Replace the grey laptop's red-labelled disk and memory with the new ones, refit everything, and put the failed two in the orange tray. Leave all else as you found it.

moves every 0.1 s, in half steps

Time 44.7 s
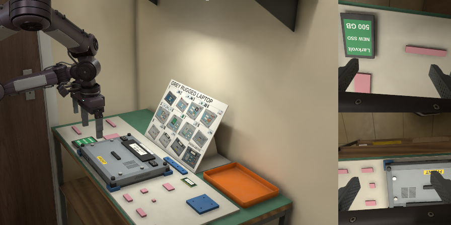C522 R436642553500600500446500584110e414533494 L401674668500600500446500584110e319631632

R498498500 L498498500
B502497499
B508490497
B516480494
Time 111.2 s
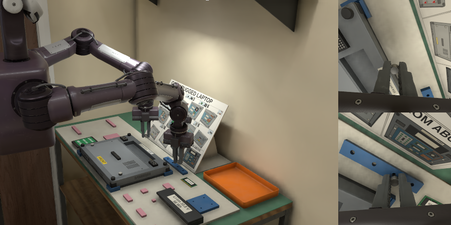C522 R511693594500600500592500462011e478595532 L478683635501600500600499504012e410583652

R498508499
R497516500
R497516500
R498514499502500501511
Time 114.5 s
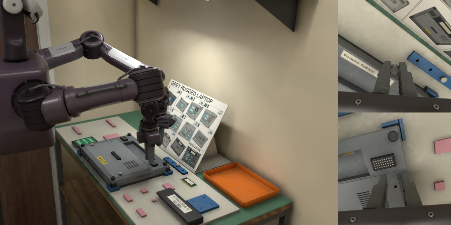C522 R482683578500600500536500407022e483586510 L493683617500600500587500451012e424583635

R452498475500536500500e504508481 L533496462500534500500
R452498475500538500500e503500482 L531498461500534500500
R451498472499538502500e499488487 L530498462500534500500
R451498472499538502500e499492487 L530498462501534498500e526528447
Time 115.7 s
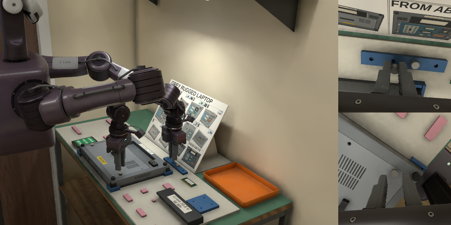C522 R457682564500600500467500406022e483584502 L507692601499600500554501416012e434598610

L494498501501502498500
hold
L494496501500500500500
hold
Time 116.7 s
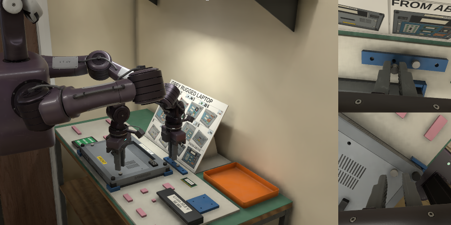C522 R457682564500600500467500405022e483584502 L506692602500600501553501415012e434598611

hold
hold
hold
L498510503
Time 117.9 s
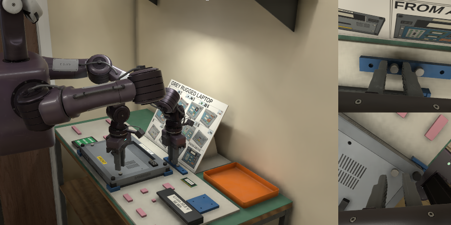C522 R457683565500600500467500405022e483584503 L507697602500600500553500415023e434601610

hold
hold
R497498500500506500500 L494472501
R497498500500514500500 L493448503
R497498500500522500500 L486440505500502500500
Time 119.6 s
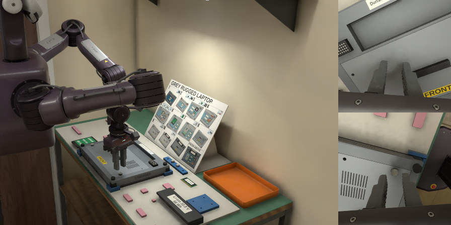C522 R457682565500600500437500422022e484586502 L448683618500600500501500400023e401575658

L394498524500528500500e420506549
L396498524500528503500e415526552
R500500500 L401498525500526503500e410542549
L418498522500522500500
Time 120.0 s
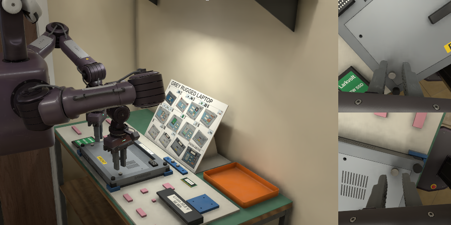C522 R457682565500600500437500422022e484586502 L429682623500600500483500401023e381580669

L439498516500516500500
L466498505
L491498499500502503500
hold
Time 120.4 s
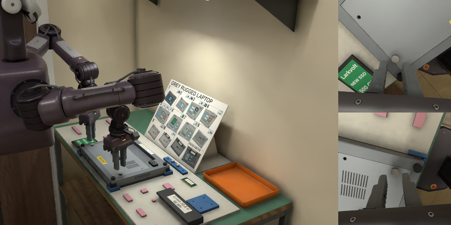C522 R457682565500600500437500422022e484586502 L420682625500600500476500403023e372582671

hold
hold
R497498498
R498498496 L500498497
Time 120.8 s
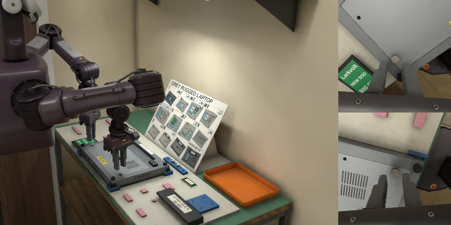C522 R457682565500600500437500422022e484586502 L421682625499600500476500403023e373582671

R499498494 L501498496
hold
L501500496
hold
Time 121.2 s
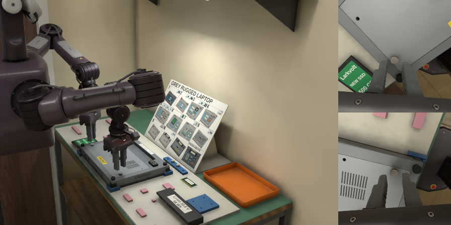C522 R457682564500600500437500422022e484586501 L421682625499600500476500403023e373582671

hold
R498516499 L500514500501500498500
R498530499 L500530500
R498532499e502514511 L500532497e511528505
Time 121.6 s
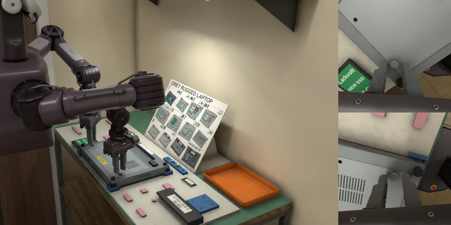C522 R457686564500600500437500422022e484588502 L421686625500600500476500403023e375583671

R500526500e500508510 L500524497e505530506
R498514499 L498514499
hold
hold
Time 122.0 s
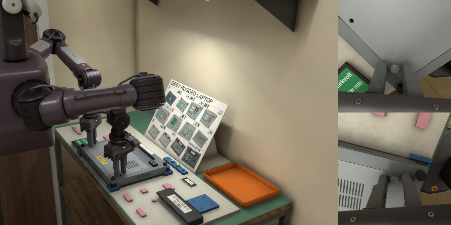C522 R457689565500600500437500422022e484589504 L421689625500600500476500403023e375587672

R500500497500500500477 L498498499500500500477
hold
hold
hold
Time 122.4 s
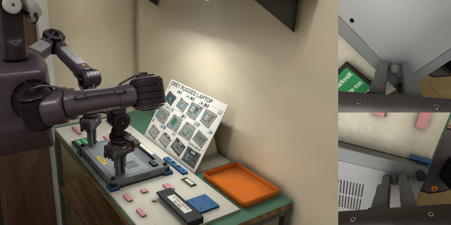C522 R457689565500600500437500422013e484589504 L421689625500600500476500403020e375587672

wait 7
R500500500
hold
hold
R500500500501468498500 L498498499500466500500
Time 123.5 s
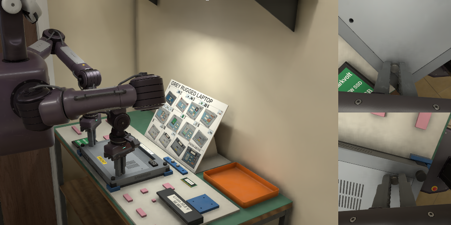C522 R457689565500600500439500420011e484589504 L421689625500600500479500402012e375587672

R500500500501432498500 L500498497500430500500
R500500500501410498500 L500498497500406500500
R500500500500400500500e496478509 L500498497500396500500e502506501
R500500500500396500500 L500498497500390500500
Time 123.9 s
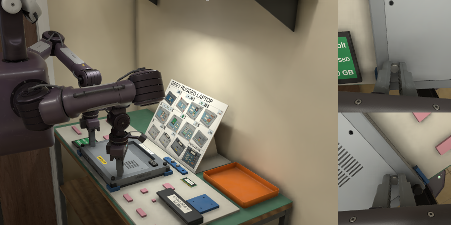C522 R457689564500600500503500400011e484586505 L421689625500600500548500413012e374589672

R500500500501396498500 L500498497500390500500
R500500500501394498500e493476510 L500498497500390500500e502506501
R500500500500394500500 L500498497500390500500
R500500500500396500500 L500498497500390500500
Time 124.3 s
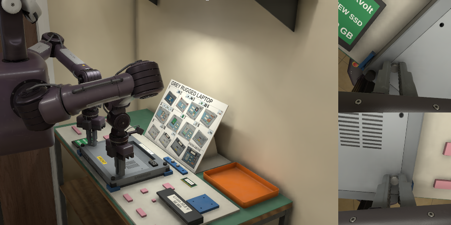C522 R457689564500600499573500432011e482581507 L421689625500600500597500477012e374591673

R499500502501396498500 L500498497500390500500
R499500502503394500500e491474513 L500498497500390500500e503504500
R499500502502394501500 L500498497500390500500
R499500502502394501500 L500498497500390500500
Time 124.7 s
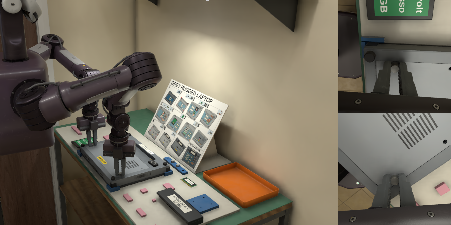C522 R457689564500600500600500494011e481576509 L421689625500600500588500548012e373593673

R499500502502394501500 L500498497500390500500
R499500502502396501500e487474515 L500498497500390500500e503504500
R499500502502396501500 L500498497500390500500
R499500502501394498500 L500498497500390500500
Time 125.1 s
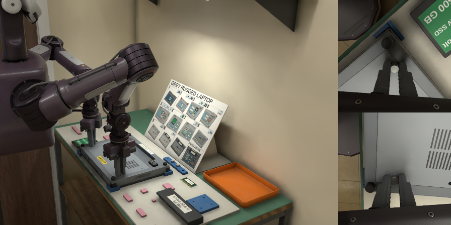C522 R457689564500600500575500567011e478571512 L421689625500600500524500597012e373595673

R499500502501394498500e496496505 L500500497500392500500e504504501
R499500502502394501500 L500500497500402500500
R497500500502396501500 L500500497500418500500
R497500500500406500500 L500500497500452500500
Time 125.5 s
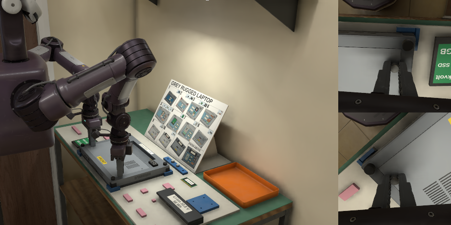C522 R457689564500600500496500600011e476568514 L421689625500600500449500586012e372596674

R497500500500422500511 L500500497500484500511
R497500500502452501500
hold
hold
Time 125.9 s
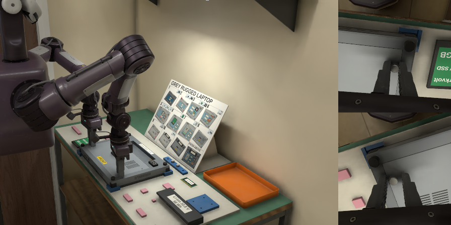C522 R457690565499600500468500595022e475566515 L421689625500600500446500584016e372596674

L498500499500500500500
L498498499
hold
hold
hold
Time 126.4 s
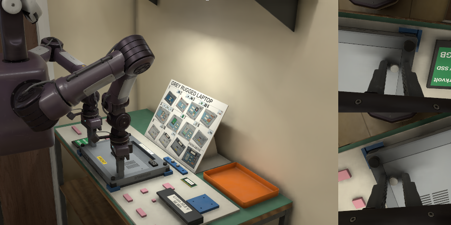C522 R457690565499600500468500595022e475566515 L421689625500600500446500584023e372596674

R500498497501534498500 L500500497500534500500
R500498497500570500500 L500500497500570500500
R498500499500590500500 L500498497500590500500e507492497
R500500497500600500500 L498498499500600500500
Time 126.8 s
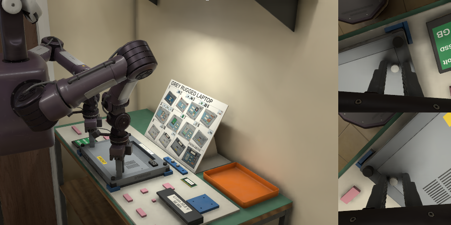C522 R457689565500600500511500599022e477569513 L421689625500600500487500599023e372596673

R500500497500604500500 L498498499500606500500
R500500497500606500500 L498498499500606500500e507490497
R500500497500608500500 L500498497501606498500
R498498499500608500500e510522490 L500500497501608498500
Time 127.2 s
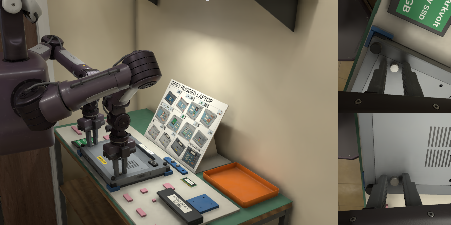C522 R457690565500600500579500561022e480575510 L421689625500600500562500578023e373594673

R498498499500606500500 L498500499502608501500
R500498500500606500500 L498498499502606501500e508488499
R500500497500608500500 L498498499500606500500
R500500497500608500500 L500498497500608500500
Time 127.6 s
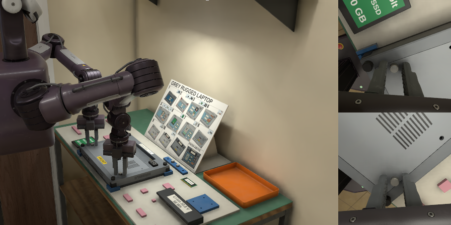C522 R457690565500600500597500475022e482580507 L421689625500600500600500499023e374592673

R500500497500606500500e506522492 L500500497500606500500e507490497
R498500499500606500500 L500498497500606500500
R497498498500606500500 L498498499500606500500
R497498498500606500500 L497498498500608500500e504490498
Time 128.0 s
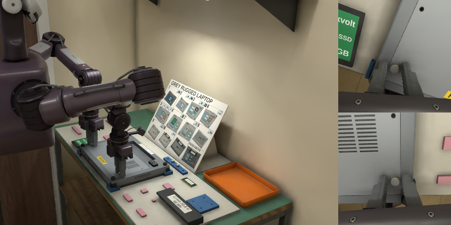C522 R457689565499600500549500413022e484585505 L421689625500600500568500427023e374591673

R498500499500606500500 L498498499500606500500
R501500498500606500500e502518497 L500498497500606500500
R500500497500606500500 L500500497500606500500
R498498499500608500500 L498498499500608500500e504488498
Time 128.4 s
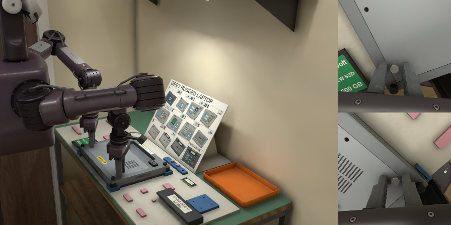C522 R457690565500600500481500402022e484590503 L421689625500600500504500400023e375589672

R498500499500608500500 L498498499500608500500
R500498497500606500500e501516498 L500498497500606500500
R500500497500606500500e499496504 L498500499500606500500e499508502
R498500499500606500500e498494506 L500500500500606500500
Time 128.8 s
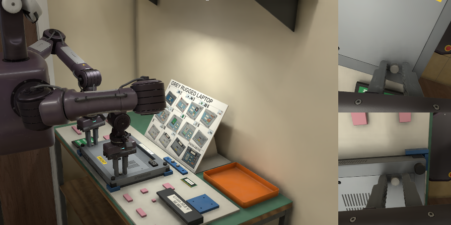C522 R457690565500600500411500455022e485592503 L421689625500600500424500435023e375588672

R498498499500606500500 L498500499500606500500
R498498499500608500500e501502498 L500498497500608500500
R500500497500608500500e499492504 L500498497500608500500
R500500497500604500477 L498498499500606500477
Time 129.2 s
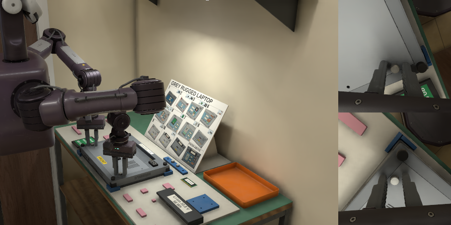C522 R457690565500600500406500534022e485592503 L421689625500600500401500511023e375587672

R498498499500596500500 L498498499500596500500
R498498499500580500500e501512498 L498498499500580500500
R500500497500546500500 L498498499500546500500
R500500497500516500500 L500498497500516500500
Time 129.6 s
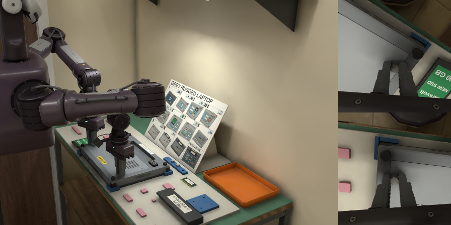C522 R457690565500600500432500573012e485594502 L421689625500600500417500555012e375586672

hold
R498498499502500501500
hold
hold
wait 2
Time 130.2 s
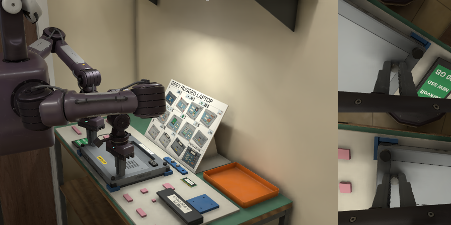C522 R457690565500600500432500574011e485594502 L421689625500600500417500556012e376586671

R498498499500466500500 L500500497500466500500
R498498499500430500500 L500500497500430500500e502502501
R498498499500410500500 L500500497500408500500
R498498499500400500500e498480506 L500500497500398500500
